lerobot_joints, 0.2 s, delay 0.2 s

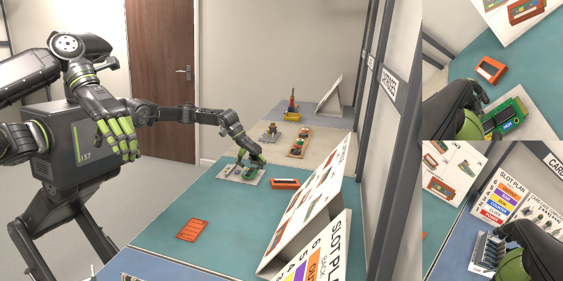R joints 122 48 -76 116 -88 101 -112, 400 -168 307, 0 0 -100, 100 0 0, 96, tips 15 -12 123, 21 106 124, 4 106 125, -13 107 122, -28 104 102. L joints -11 77 15 115 60 -67 34, 431 449 34, 0 0 -100, -98 -18 0, 31, tips 16 -15 107, 16 -79 107, 6 -44 74, -10 -40 66, -21 -39 59. Torso joints 320. Base. Camera 908 -569 538, -52 79 -33, 84 55 1
{"right_j1.pos": 122.3, "right_j2.pos": 48.2, "right_j3.pos": -75.9, "right_j4.pos": 116.5, "right_j5.pos": -88.0, "right_j6.pos": 100.9, "right_j7.pos": -111.9, "right_grip.pos": 100, "right_thumb_x.pos": 14.9, "right_thumb_y.pos": -12.0, "right_thumb_z.pos": 123.1, "right_index_x.pos": 21.1, "right_index_y.pos": 105.6, "right_index_z.pos": 124.2, "right_middle_x.pos": 3.9, "right_middle_y.pos": 106.3, "right_middle_z.pos": 125.3, "right_ring_x.pos": -12.5, "right_ring_y.pos": 106.7, "right_ring_z.pos": 121.6, "right_little_x.pos": -28.2, "right_little_y.pos": 104.4, "right_little_z.pos": 102.2, "left_j1.pos": -10.8, "left_j2.pos": 77.1, "left_j3.pos": 14.7, "left_j4.pos": 114.7, "left_j5.pos": 59.7, "left_j6.pos": -67.1, "left_j7.pos": 33.9, "left_grip.pos": 32, "left_thumb_x.pos": 15.8, "left_thumb_y.pos": -15.4, "left_thumb_z.pos": 107.2, "left_index_x.pos": 15.9, "left_index_y.pos": -78.6, "left_index_z.pos": 107.5, "left_middle_x.pos": 6.0, "left_middle_y.pos": -43.7, "left_middle_z.pos": 74.3, "left_ring_x.pos": -9.6, "left_ring_y.pos": -40.1, "left_ring_z.pos": 66.1, "left_little_x.pos": -21.3, "left_little_y.pos": -39.2, "left_little_z.pos": 59.2, "t1.pos": 319.8, "forward.pos": 0.0, "left.pos": 0.0, "turn_left.pos": 0.0}

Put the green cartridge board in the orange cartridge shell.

{"right_j1.pos": 122.3, "right_j2.pos": 48.2, "right_j3.pos": -76.0, "right_j4.pos": 116.5, "right_j5.pos": -88.1, "right_j6.pos": 100.9, "right_j7.pos": -111.9, "right_grip.pos": 100, "right_thumb_x.pos": 14.9, "right_thumb_y.pos": -12.0, "right_thumb_z.pos": 123.1, "right_index_x.pos": 21.1, "right_index_y.pos": 105.6, "right_index_z.pos": 124.3, "right_middle_x.pos": 3.9, "right_middle_y.pos": 106.3, "right_middle_z.pos": 125.3, "right_ring_x.pos": -12.6, "right_ring_y.pos": 106.7, "right_ring_z.pos": 121.6, "right_little_x.pos": -28.2, "right_little_y.pos": 104.3, "right_little_z.pos": 102.2, "left_j1.pos": -10.7, "left_j2.pos": 76.0, "left_j3.pos": 12.1, "left_j4.pos": 113.7, "left_j5.pos": 58.2, "left_j6.pos": -65.0, "left_j7.pos": 33.8, "left_grip.pos": 32, "left_thumb_x.pos": 15.5, "left_thumb_y.pos": -15.0, "left_thumb_z.pos": 106.6, "left_index_x.pos": 15.4, "left_index_y.pos": -78.3, "left_index_z.pos": 107.2, "left_middle_x.pos": 6.0, "left_middle_y.pos": -43.7, "left_middle_z.pos": 74.4, "left_ring_x.pos": -9.6, "left_ring_y.pos": -40.2, "left_ring_z.pos": 66.2, "left_little_x.pos": -20.9, "left_little_y.pos": -38.4, "left_little_z.pos": 59.5, "t1.pos": 319.8, "forward.pos": -0.1, "left.pos": 0.0, "turn_left.pos": 0.0}
